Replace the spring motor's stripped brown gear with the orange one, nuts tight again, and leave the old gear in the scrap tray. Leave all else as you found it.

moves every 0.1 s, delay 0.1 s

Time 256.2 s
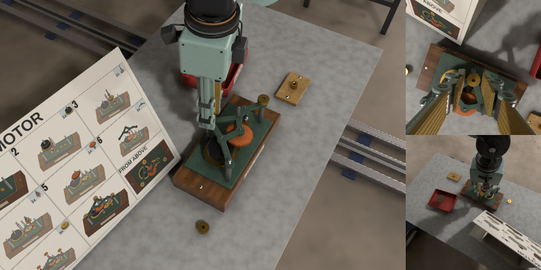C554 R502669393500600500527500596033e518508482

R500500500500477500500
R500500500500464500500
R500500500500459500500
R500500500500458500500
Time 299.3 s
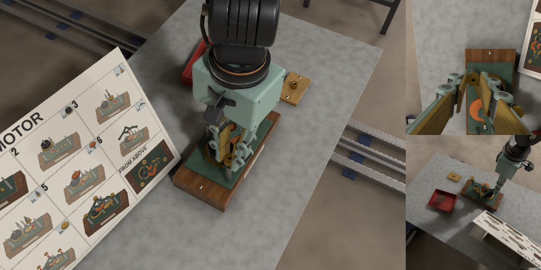C554 R512669366501600500427500568023e523525468

R500500500500542500500
R499500500500542500500
R499500500500542500500
R499500500500543500500
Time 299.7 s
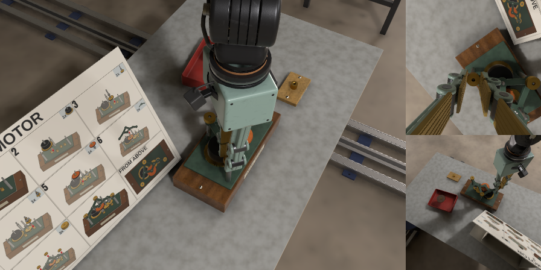C554 R512669366500600500480500598023e524525468

R499500500500536500510
R499500500500520500508
hold
hold
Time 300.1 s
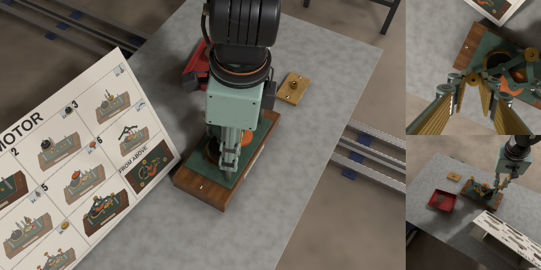C554 R512669366500600500522500598029e524525468

hold
hold
R500500500500493500500
R500500500500478500500
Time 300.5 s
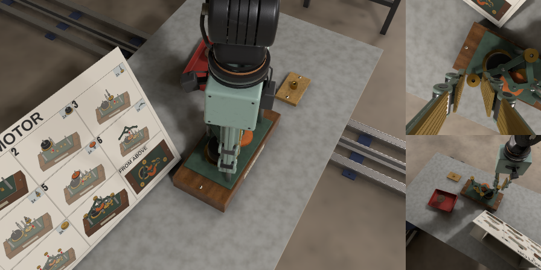C554 R512669366500600500520500598032e523525468

R500500500500464500500
R500500500500458500500
R500500500500458500500
R500500500500458500500
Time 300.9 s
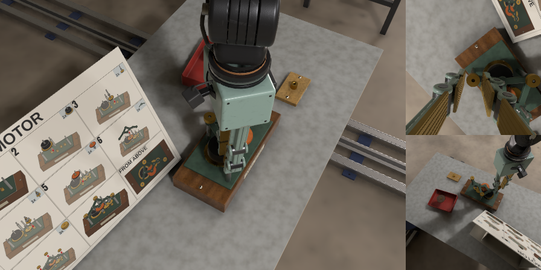C554 R512669366500600500470500595032e523525468

R500500500500458500500
R500500500500458500500
R500500500500458500500
R500500500500458500500
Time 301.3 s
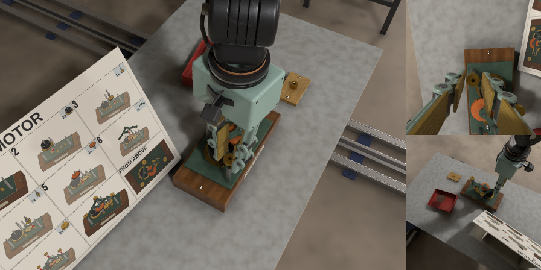C554 R512669366500600500421500561032e523525468

R500500500500458500500
R500500500500459500500
R500500500500459500500
R500500500500458500500
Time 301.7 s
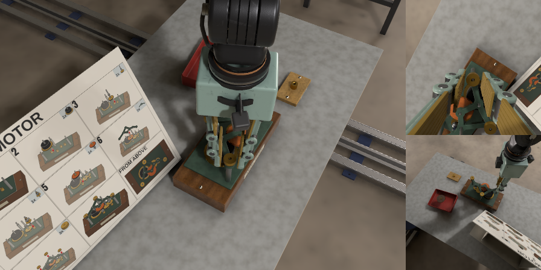C554 R512669366500600500400500504032e523525468

R500500500500458500500
R500500500500458500500
R500500500500458500500
R500500500500458500500
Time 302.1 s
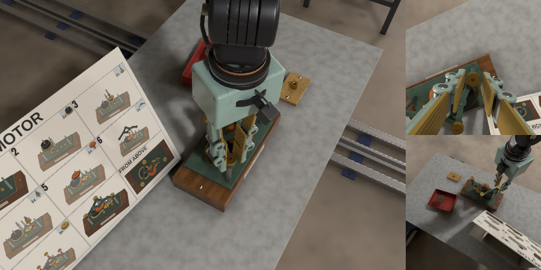C554 R512669366500600500416500446032e523525468

R500500500500458500500
R500500500500458500500
R500500500500459500500
R500500500500459500500
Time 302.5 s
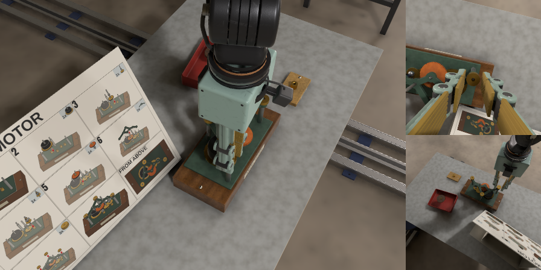C554 R512669366500600500463500407032e524525468

R500500500500458500500
R500500500500458500500
R500500500500458500500
R500500500500458500500
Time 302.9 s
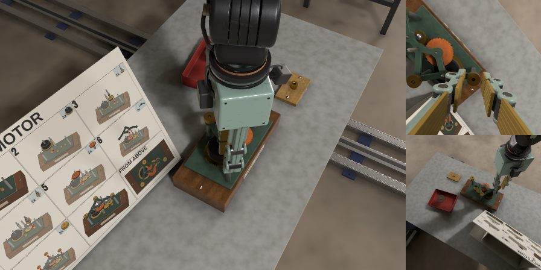C554 R512669366500600500523500403032e524525468

R500500500500458500500
R500500500500459500500
R500500500500458500500
R500500500500458499487
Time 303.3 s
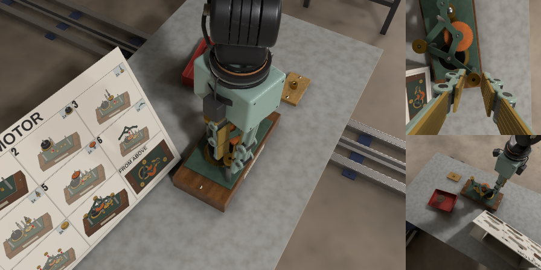C554 R512669366500600500575500433032e524525468

R500500500500468499500
R500500500500483500500
R500500500500494500500
hold
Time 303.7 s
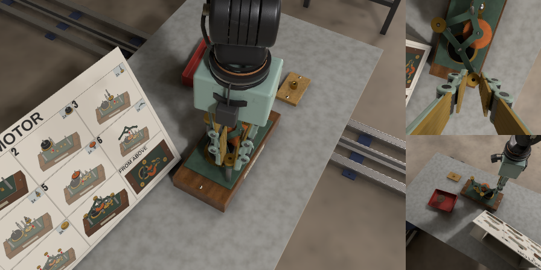C554 R512669366500600500594500467024e524525468

R500500500500500500493
hold
hold
R500500501500511500500
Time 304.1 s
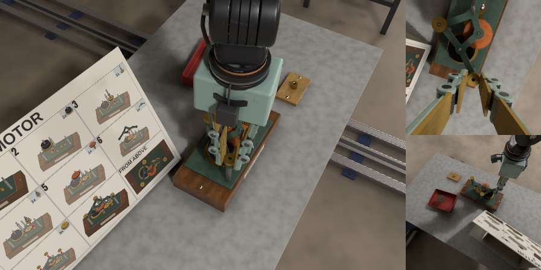C554 R512669366500600500595500467024e524525468

R500500501500528500500
R500500500500539500500
R500500500500542500500
R500500500500542500500
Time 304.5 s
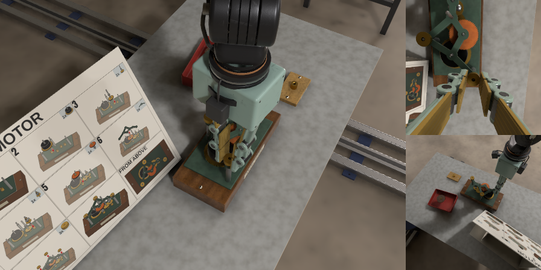C554 R512669366500600500574500432024e524525468

R500500500500542500500
R500500500500543500500
R500500500500543500500
R500500500500542500500
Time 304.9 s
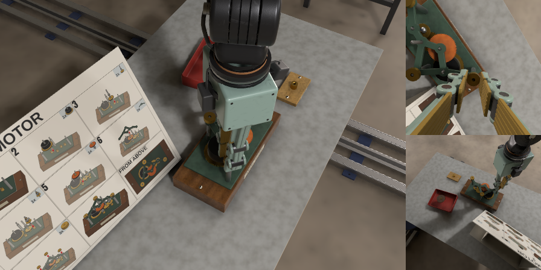C554 R512669366500600500520500402024e524525468

R500500500500542500500
R500500500500542500500
R500500500500542500500
R500500500500542500500
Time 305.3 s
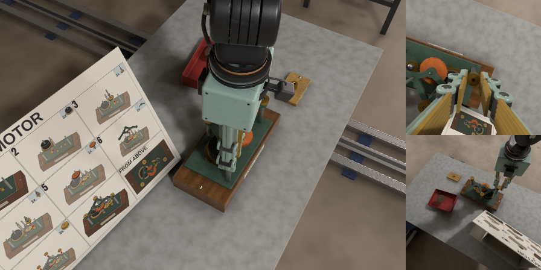C554 R512669366500600500460500408024e524525468

R500500500500542500500
R500500500500542500500
R500500500500542500500
R500500500500542500500
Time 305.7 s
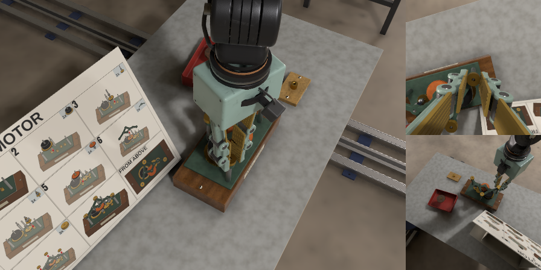C554 R512669366500600500414500448024e524525468

R500500500500542500500
R500500500500542500500
R500500500500542500500
R500500500499542500500
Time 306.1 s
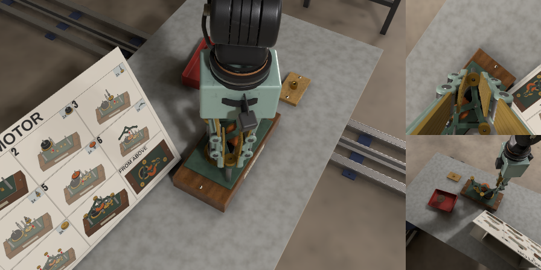C554 R512669366500600500400500507024e524525468

R499500500500543500500
R499500500500542500500
R499500499500542500500
R500500500500542500500
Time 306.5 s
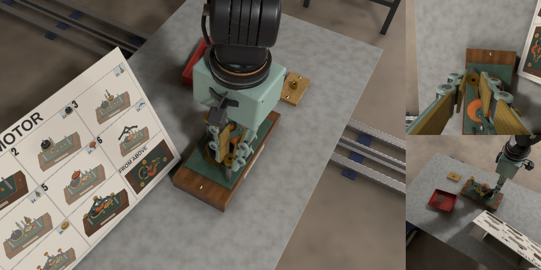C554 R512669366500600500423500564024e524525468

R499500500500542500500
R499500500500542500500
R499500500500542500500
R499500500500542500500
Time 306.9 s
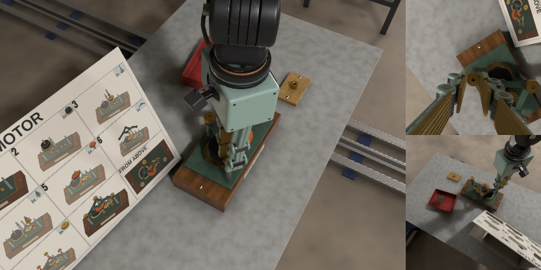C554 R512669366500600500474500597024e524525468

R499500500500541500510
R499500500500527501508
hold
R501500500500501500500
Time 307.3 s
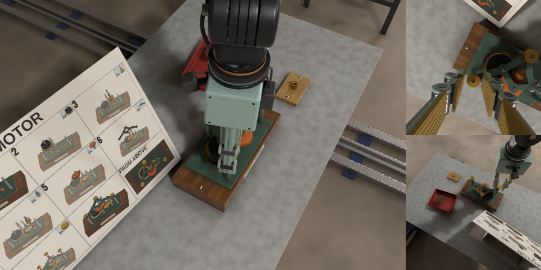C554 R512669366500600500521500598034e523525468

R500500500500498500500
R500500500500484500500
R500500500500468500500
R500500500500460500500
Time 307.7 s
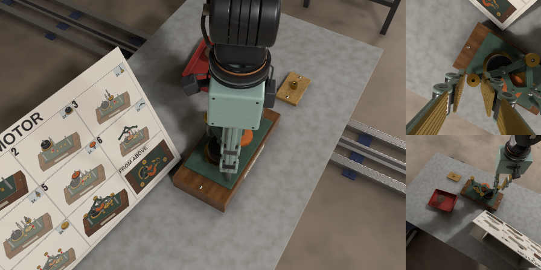C554 R512669366500600500506500600032e524525468

R500500500500458500500
R500500500500458500500
R500500500500458500500
R500500500500458500500
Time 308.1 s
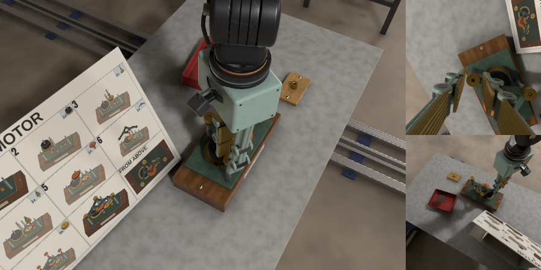C554 R512669366500600500448500585032e524525468

R500500500500458500500
R500500500500458500500
R500500500500458500500
R500500500500458500500
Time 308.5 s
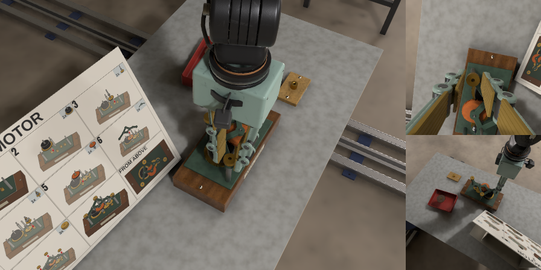C554 R512669366500600500408500539032e524525468

R500500500500459500500
R500500500500458500500
R500500500500458500500
R500500500500458500500
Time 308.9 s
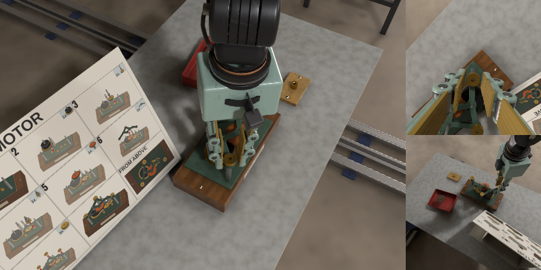C554 R512669366500600500402500479032e524525468

R500500500500458500500
R500500500500458500500
R500500500500458500500
R500500500500459500500
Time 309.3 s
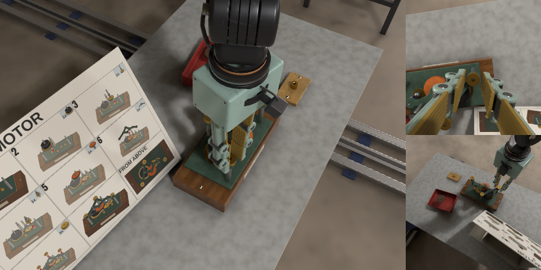C554 R512669366500600500432500427032e524525468

R500500500500459500500
R500500500500458500500
R500500500500458500500
R500500500500458500500
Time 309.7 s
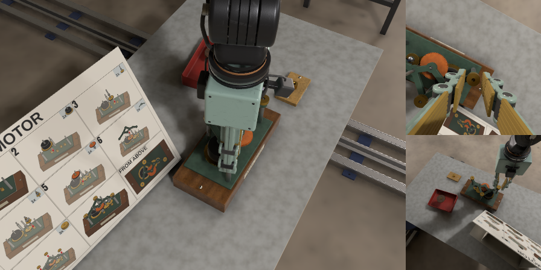C554 R512669366500600500486500401032e523525468

R500500500500458500500
R500500500500458500500
R500500500500458500500
R500500500500459500500
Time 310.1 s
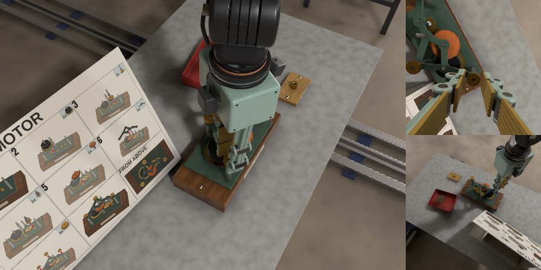C554 R512669366500600500546500411032e524525468

R500500500500459500500
R500500500500458500500
R500500500500462500487
R500500500500476500500
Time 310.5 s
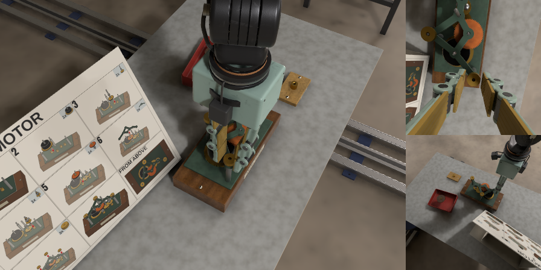C554 R512669366500600500588500453032e524525468

R500500500500490500500
hold
hold
hold
R500500500500501500493
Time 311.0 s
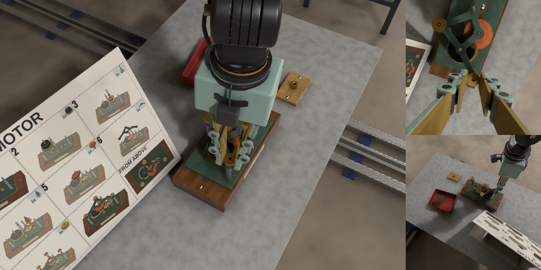C554 R512669366500600500595500467023e524525468

R500500500500500500504
hold
hold
R499500500500517500500
R499500500500535500500
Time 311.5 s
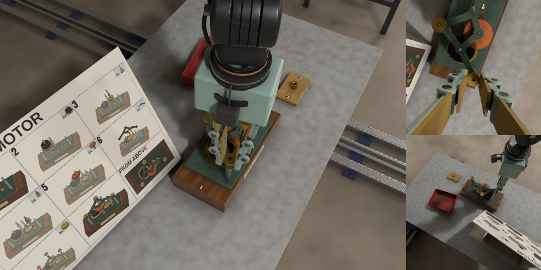C554 R512669366500600500594500467023e524525468

R500500500500543500500
R500500500500542500500
R500500500500542500500
R500500500500542500500
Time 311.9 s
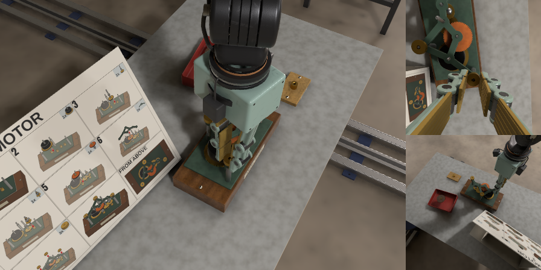C554 R512669366500600500563500423023e524525468

R500500500500542500500
R500500500500542500500
R500500500500543500500
R500500500500542500500
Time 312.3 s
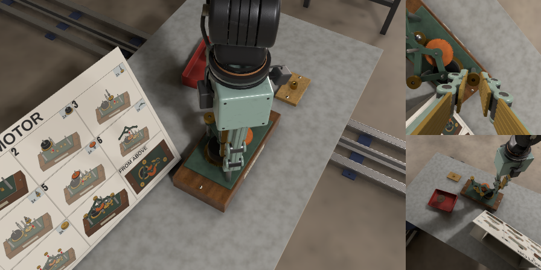C554 R512669366500600500507500400023e524525468

R500500500500542500500
R500500500500542500500
R500500500500542500500
R500500500500542500500
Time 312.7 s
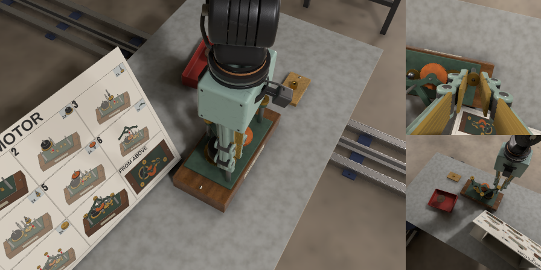C554 R512669366500600500448500415023e523525468

R500500500500542501500
R500500500500542501500
R500500500500542500500
R500500500500543500500
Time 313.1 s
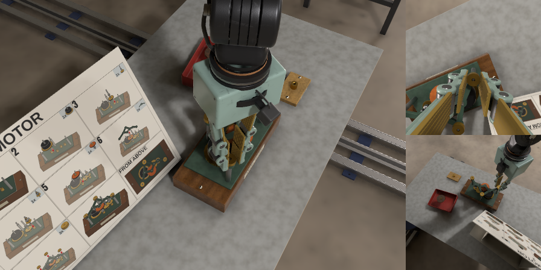C554 R512669366500600500408500460023e524525468

R500500500500543500500
R500500500500542500500
R499500500500542500500
R500500500500542500500
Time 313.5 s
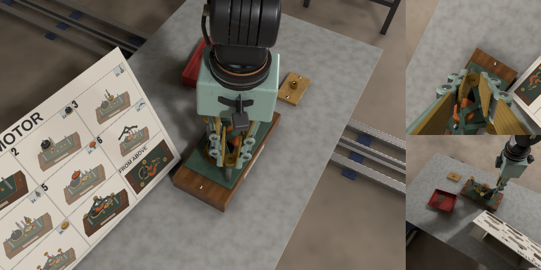C554 R512669366500600500402500521023e524525468

R500500500500542500500
R500500500500542500500
R499500500500542500500
R499500500500542500500
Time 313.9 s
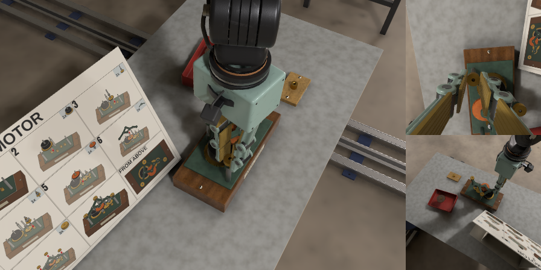C554 R512669366500600500433500574023e524525468

R499500500500542500500
R500500500500542500500
R500500500500542500500
R500500500500536500510
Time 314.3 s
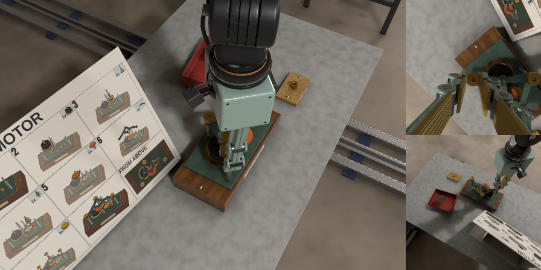C554 R512669366500600500488500599023e524525468

R499500500500520500508
R499500500500506500500
hold
R501500500500493500500
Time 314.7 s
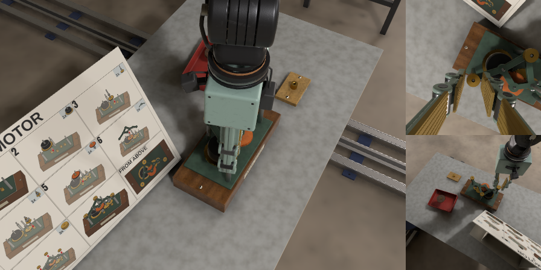C554 R512669366500600500521500598032e523525468

R500500500500478500500
R500500500500464500500
R500500500500458500500
R500500500500458500500
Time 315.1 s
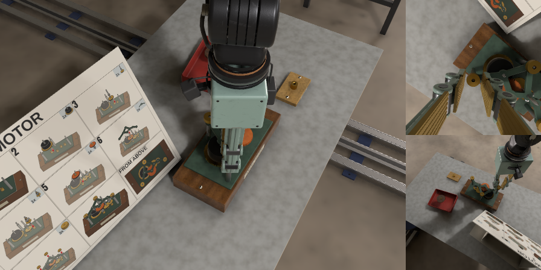C554 R512669366500600500493500600031e523525468

R500500500500458500500
R500500500500458500500
R500501500500458500500
R500500500500458500500
